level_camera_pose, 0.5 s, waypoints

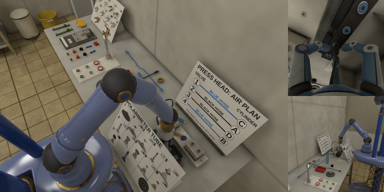R 103 917 385, -1 100 1, -83 0 -56, 33, tips 0 -25 133, 21 12 133, -21 12 133. Base. Camera 982, 0 81 59, 100 0 0
R526729346499600501417500444033t500500500i500500500m500500500 B500500500

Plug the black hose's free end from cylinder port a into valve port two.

R526730346500600500417500444032t500502500i499500500m501500500
